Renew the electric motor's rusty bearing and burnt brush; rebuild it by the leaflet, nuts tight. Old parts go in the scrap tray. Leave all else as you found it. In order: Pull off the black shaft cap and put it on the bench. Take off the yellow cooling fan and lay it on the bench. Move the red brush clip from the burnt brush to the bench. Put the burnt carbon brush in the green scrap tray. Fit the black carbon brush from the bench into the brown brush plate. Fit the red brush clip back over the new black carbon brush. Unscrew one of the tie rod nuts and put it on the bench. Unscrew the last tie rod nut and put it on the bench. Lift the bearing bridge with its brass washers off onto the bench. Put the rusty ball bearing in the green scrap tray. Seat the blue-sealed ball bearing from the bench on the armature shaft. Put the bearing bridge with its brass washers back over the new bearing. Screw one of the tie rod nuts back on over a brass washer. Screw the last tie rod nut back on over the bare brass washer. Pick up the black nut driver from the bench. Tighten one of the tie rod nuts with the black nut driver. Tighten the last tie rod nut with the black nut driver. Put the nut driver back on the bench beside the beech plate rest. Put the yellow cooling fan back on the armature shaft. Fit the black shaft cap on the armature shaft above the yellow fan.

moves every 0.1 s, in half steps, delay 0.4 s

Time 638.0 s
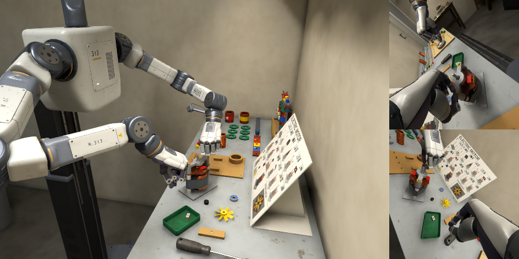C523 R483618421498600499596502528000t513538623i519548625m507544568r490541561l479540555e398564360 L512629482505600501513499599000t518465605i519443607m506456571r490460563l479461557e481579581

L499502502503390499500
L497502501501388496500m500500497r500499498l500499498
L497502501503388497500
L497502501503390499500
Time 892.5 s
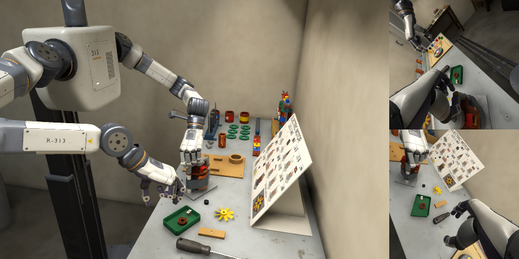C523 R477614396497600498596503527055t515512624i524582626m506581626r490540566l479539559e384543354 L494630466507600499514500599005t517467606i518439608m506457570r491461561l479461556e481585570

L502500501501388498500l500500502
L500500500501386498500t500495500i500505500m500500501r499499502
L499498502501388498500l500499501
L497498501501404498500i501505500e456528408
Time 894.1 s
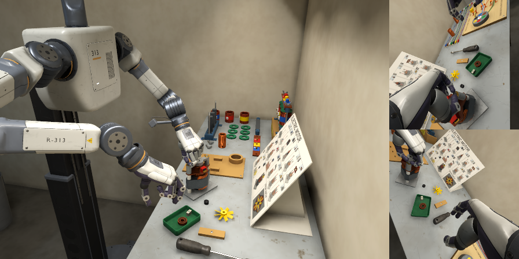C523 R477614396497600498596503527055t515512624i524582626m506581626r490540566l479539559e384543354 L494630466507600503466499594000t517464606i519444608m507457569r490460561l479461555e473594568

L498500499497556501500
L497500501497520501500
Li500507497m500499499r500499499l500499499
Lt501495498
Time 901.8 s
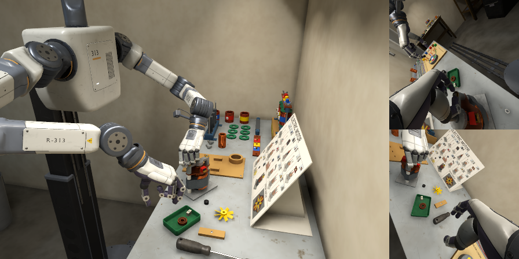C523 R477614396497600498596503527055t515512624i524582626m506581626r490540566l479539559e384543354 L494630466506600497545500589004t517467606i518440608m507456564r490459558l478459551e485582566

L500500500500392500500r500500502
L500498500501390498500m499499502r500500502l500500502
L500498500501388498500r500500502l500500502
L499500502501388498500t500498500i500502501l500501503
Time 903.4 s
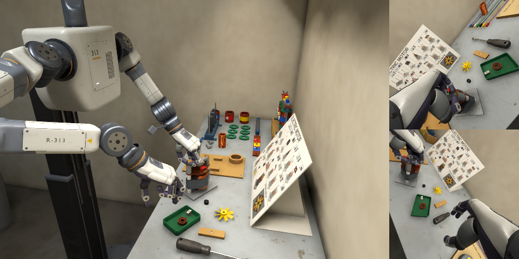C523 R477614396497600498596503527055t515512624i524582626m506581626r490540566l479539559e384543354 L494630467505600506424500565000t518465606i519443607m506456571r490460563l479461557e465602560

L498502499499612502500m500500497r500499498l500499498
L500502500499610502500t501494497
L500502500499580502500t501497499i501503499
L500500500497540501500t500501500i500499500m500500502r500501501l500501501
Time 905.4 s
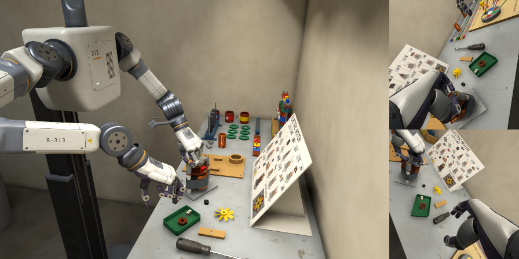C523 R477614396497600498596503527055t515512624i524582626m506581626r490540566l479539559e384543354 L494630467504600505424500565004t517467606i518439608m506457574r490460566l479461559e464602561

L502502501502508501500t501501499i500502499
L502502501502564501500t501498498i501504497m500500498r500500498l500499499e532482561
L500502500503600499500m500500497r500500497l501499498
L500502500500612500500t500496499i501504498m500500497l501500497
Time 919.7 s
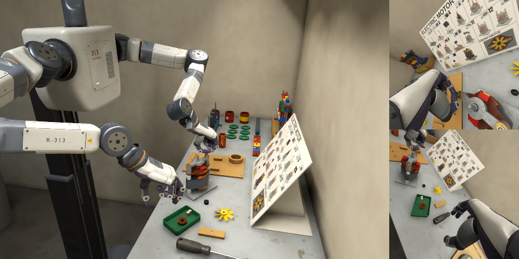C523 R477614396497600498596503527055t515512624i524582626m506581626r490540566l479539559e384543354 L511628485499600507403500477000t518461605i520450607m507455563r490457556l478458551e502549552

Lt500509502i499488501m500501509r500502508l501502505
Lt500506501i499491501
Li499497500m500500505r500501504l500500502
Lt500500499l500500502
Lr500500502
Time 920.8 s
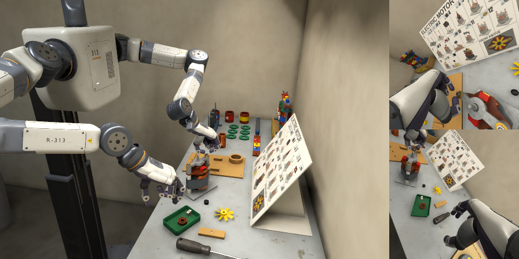C523 R477614396497600498596503527055t515512624i524582626m506581626r490540566l479539559e384543354 L511627485499600507403500477007t518469606i518437608m507457574r490459566l478461559e502549552

hold
hold
Lt500498500i500502500
Lt500495500i501505500
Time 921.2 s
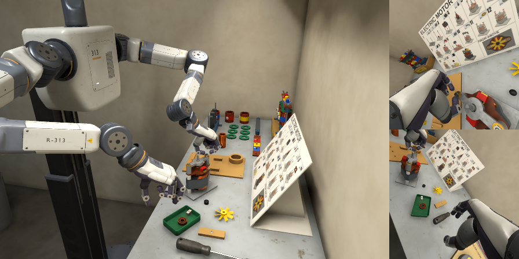C523 R477614396497600498596503527055t515512624i524582626m506581626r490540566l479539559e384543354 L511628484499600507403500477007t518469606i518437608m507457574r490459567l478461559e502550550

L500502500
Li501505500
Lt500503500i500505500
Li500505500
L502502501499500502500t500500499i500501499r500500499
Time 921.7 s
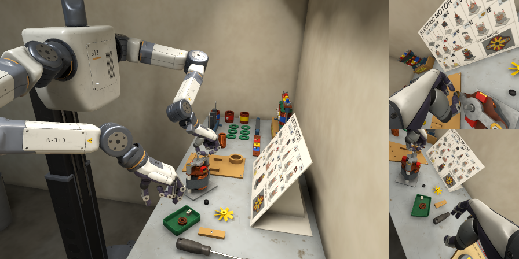C523 R477614396497600498596503527055t515512624i524582626m506581626r490540566l479539559e384543354 L511629483499600507403500477002t518465606i519441608m507457574r490459567l478461559e502550550

Lt500497499i500502498m500500498r500500497l501500499
Lm500500497l501500497
Lt501496499i501503499m500500497r500500497
Lm500500497r500500497
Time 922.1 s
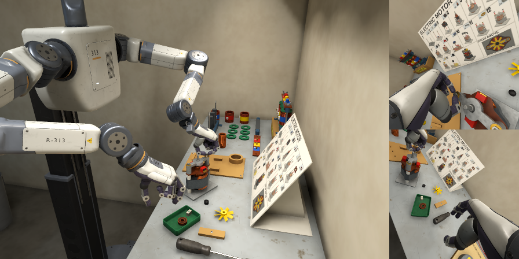C523 R477614396497600498596503527055t515512624i524582626m506581626r490540566l479539559e384543354 L512629483498600507403500477002t518467606i519445608m507457574r490459566l478461559e502550550

Li501504498m500500497l500499498
Lt500497499r499499498
Lm500500498e494524511
Lt500496498i500505498r500499498l500500499e483558523
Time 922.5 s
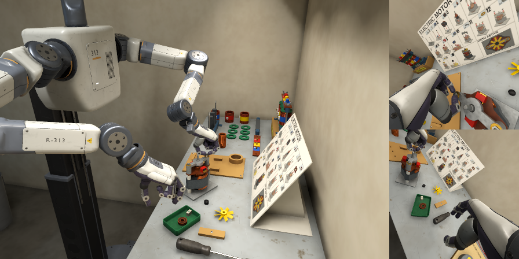C523 R477614396497600498596503527055t515512624i524582626m506581626r490540566l479539559e384543354 L511629483498600507403500477000t518466606i519444608m507457571r490459563l479461556e502550550

Lt501495498i501506498m500499498l500499499e472582530
Le464588527
Lt501493497i501507496m500500497r500499498l500499498e460586521
L498502499e456586515
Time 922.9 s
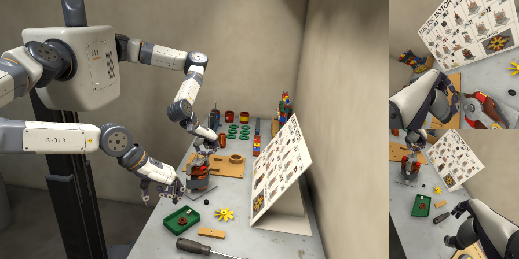C523 R477614396497600498596503527055t515512624i524582626m506581626r490540566l479539559e384543354 L511629483498600507403500477000t517466606i519444608m507457568r490459561l479460555e500555553

Li501507496m500500497r500499497l500499498e452582509
Le447580505
Le442578500
Le440574494
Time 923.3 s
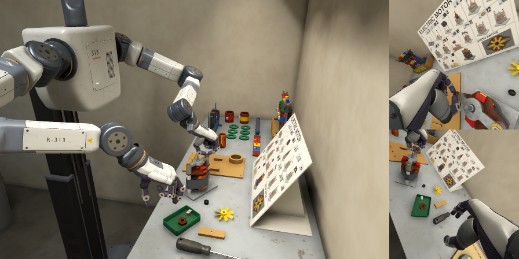C523 R477614396497600498596503527055t515512624i524582626m506581626r490540566l479539559e384543354 L512629483498600507403499477000t517466606i519444608m507456565r490458558l478459553e493572557

Le438570489
Le434566483
Le429564477
Le427560472
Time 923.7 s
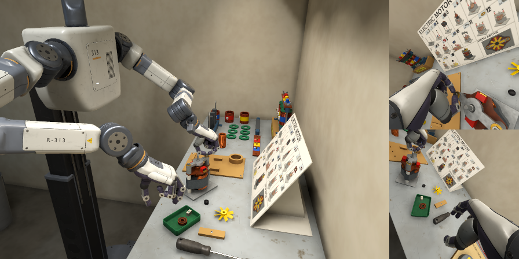C523 R477614396497600498596503527055t515512624i524582626m506581626r490540566l479539559e384543354 L512629483498600507403499477001t517466606i519444608m507456563r490457556l478458552e482588557

Le427556468
L500502500501516498500e437542485
L500502500501554498500
L503502499500590500500
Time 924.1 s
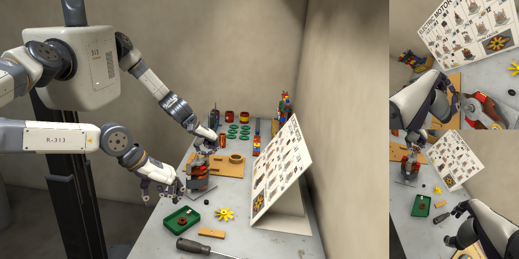C523 R477614396497600498596503527055t515512624i524582626m506581626r490540566l479539559e384543354 L511629483498600507403499477001t517466606i519444608m507456563r490457556l478458552e469600553

L503502499500608500500
L501502498498612499500
L501502498498612499500
L501502498499610502500
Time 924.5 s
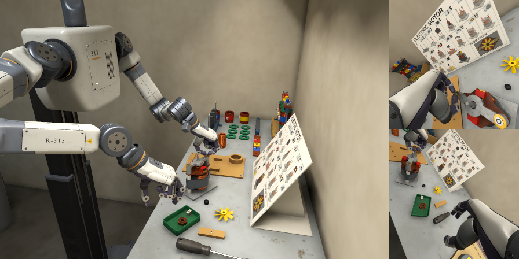C523 R476614396498600498596503527055t515512624i524582626m506581626r490540566l479539559e384543354 L512629483500600508400499510001t517466606i519444608m507456563r490457556l478458552e462604558

L500502500499610502500
L498502499497608501500
L500502500498606499500
L500502500498606499500
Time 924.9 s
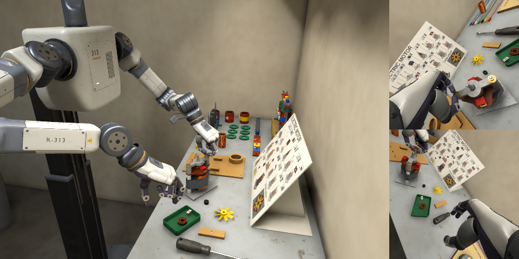C523 R477614396497600498596503527055t515512624i524582626m506581626r490540566l479539559e384543354 L512629483505600506436499577001t517466606i519444608m507456563r490457556l478458552e469594576

L500502500499608502500
L500502500499596502500
L500502500497560501500
hold
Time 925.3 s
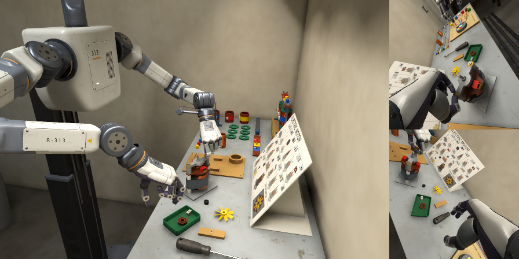C523 R477614396497600498596503527055t515512624i524582626m506581626r490540566l479539559e384543354 L512629482507600500505499600000t518465606i519444608m507456563r490457556l478458552e479582580

hold
hold
L501502503502458501500i501506497m500499499l500500499
L503502503502416501500t500497499i500503499
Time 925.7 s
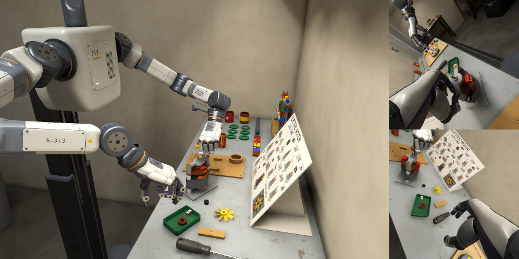C523 R477614396497600498596503527055t515512624i524582626m506581626r490540566l479539559e384543354 L512629482506600496548500588000t518465606i519444608m507456563r490457556l478458552e484579574

L500502504500396500500t500501500i500499500m500501500l500500501e451532544
L500502504499394497500t501503500i500497500m500501501l500500501e440554522
L499502504499392497500t501505501i500496500
L502500501498390499500t500502500
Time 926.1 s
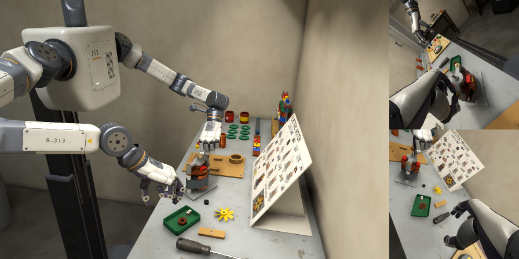C523 R477614396497600498596503527055t515512624i524582626m506581626r490540566l479539559e384543354 L512629482506600499522499597000t517465606i519444608m507455563r490457556l478458551e482580578

L502498501500390500500
L502498501501388498500t500495500i500505500m499501511r500503510l501503508
L500498500501388498500i500505500
L498498499501388498500t500496500i500505500
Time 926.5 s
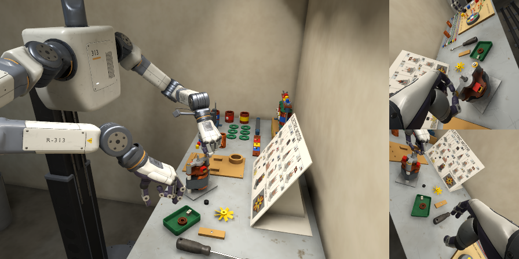C523 R477614396497600498596503527055t515512624i524582626m506581626r490540566l479539559e384543354 L512629483505600504451499587005t518469607i519440608m507456563r490457556l478458552e471591579

L497500501501388498500t500501499i500501499
L497500501501398498500t501499498i501503498m500499499r500499499l500500499
L498500499503466499500t501498498m500500498r500500497l501500498
L501500498503546499500t501497499i501504499m500500497l501500497
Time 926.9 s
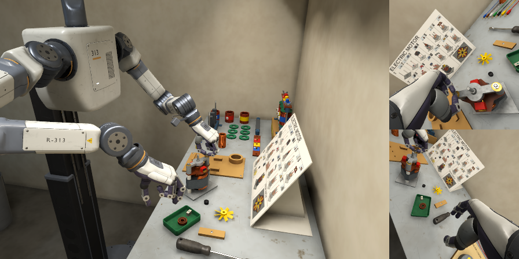C523 R477614396497600498596503527055t515512624i524582626m506581626r490540566l479539559e384543354 L512629483501600506404499528000t517465607i518444608m506457574r490460566l479461559e462603564

L502502501500596500500t501496499i501505498m500500497r500500497e529470599
L502502501500608500500m500500497r500500497l500500497
L502502501500610500500t500495498i501506496m500500497r500500497
L501502498499612502500i501507496m500500497r500500497l500500498
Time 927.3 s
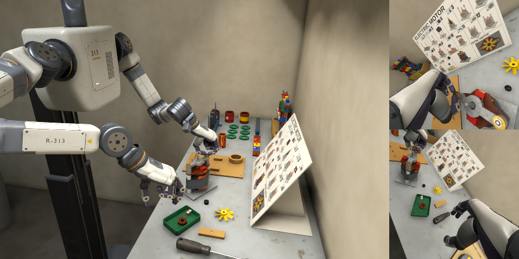C523 R477614396497600498596503527055t515512624i524582626m506581626r490540566l479539559e384543354 L512629483500600507400500503000t518465606i519444608m506457572r490460564l479461558e459606556

L500502496499610502500t500495498m500500497l500499498
L499502497497610501500
L498502499497608501500t500494498i501508496m500500497r499499498l500499498
L498502499497606501500
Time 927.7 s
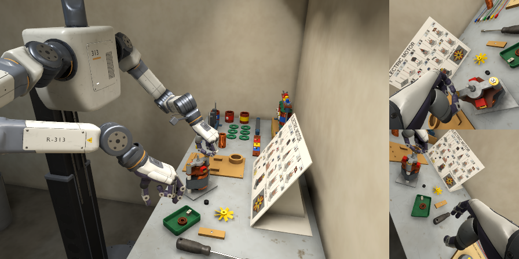C523 R477614396497600498596503527055t515512624i524582626m506581626r490540566l479539559e384543354 L512629483505600506430499571000t519465605i519444608m506457568r491460560l479461555e467596575

L498502499499606502500
L498502499499602502500t500495498i501507496m500499499r500499499l500499499
L500500500497542501500t500498499i500503498
L501502503500460500500t500501500i500499500m500500501r500500501l500500501
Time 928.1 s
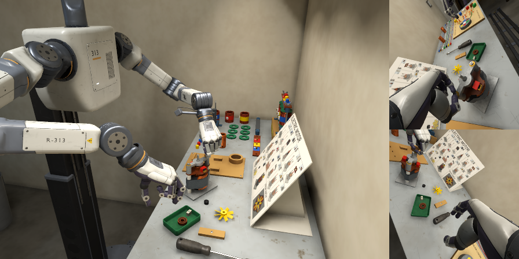C523 R477614396497600498596503527055t515512624i524582626m506581626r490540566l479539559e384543354 L512629482507600501498499600000t518464606i519444608m506457565r490459558l478460552e477584580

L500502504500408500500t500503500i500497500r500501501l500501501
L499502504500394500500t500504501i500496500e454532530
L499500502498392499500t500502500i500498500
L503498499498392499500i500499500
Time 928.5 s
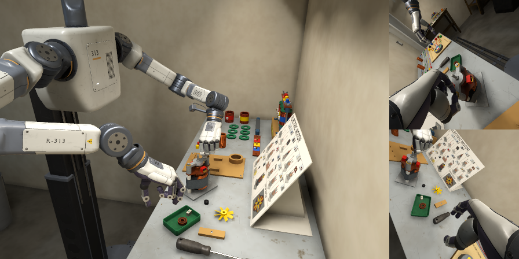C523 R477614396497600498596503527055t515512624i524582626m506581626r490540566l479539559e384543354 L512629482507600499526499597000t518465605i519444608m506456564r490459557l478459552e481581578

L503498499501392498500t500499500
L500500500501390498500t500498501i500503500m500500505r500500504l501501504
L500500500501388498500t500496501i500505500m500500509r500500508l501501507
L499498502501390498500t500496500i500505500
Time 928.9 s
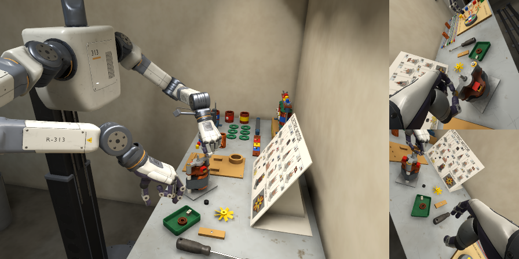C523 R477614396497600498596503527055t515512624i524582626m506581626r490540566l479539559e384543354 L512629483505600503453500589004t518468606i519440608m506457565r490460558l478460553e472589580

L497498501503390499500t500501500i500501500
L498500499502394501500t500498498i500502498r500500501
L499500497502450501500t501496497i501504497m500500497r500500497l500500498
L501500498503532499500t500497498i500503498e511490532
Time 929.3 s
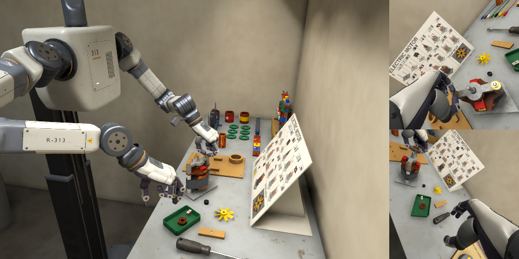C523 R476614396497600498596503527055t515512624i524582626m506581626r490540566l479539559e384543354 L512629483502600506405500531000t517465607i519443609m506457573r490460565l479461559e464601566

L502502501503590499500t501496498i501504498m500500497r500500497l501500497
L501502503500608500500m500500497r500500497l501499497
L500502500499612502500t501494498i501505498m500500497r500500497
L501502498499610502500m500500497r500500497l500500498e541436588
